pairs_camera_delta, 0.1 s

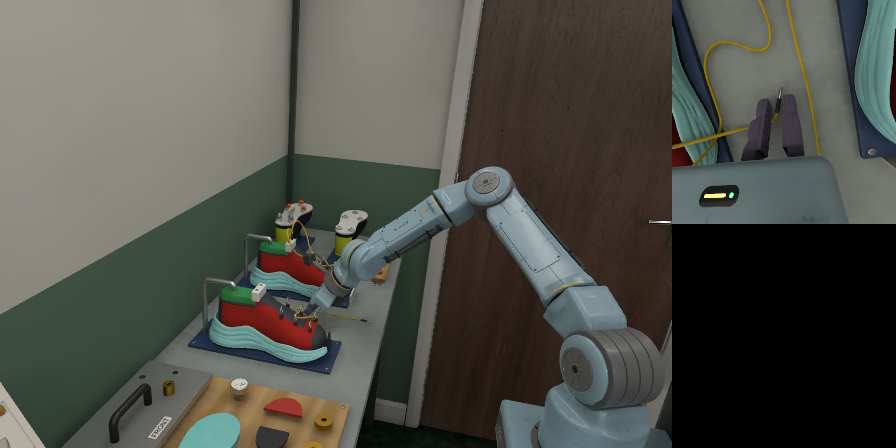R -62 209 1205, -64 65 42, 28 -31 91, 14. Camera 630, 7 -94 -33

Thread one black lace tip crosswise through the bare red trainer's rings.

position x=+1 y=-2 z=-1 rotation rx=-2.2 ry=+2.4 rz=-5.6
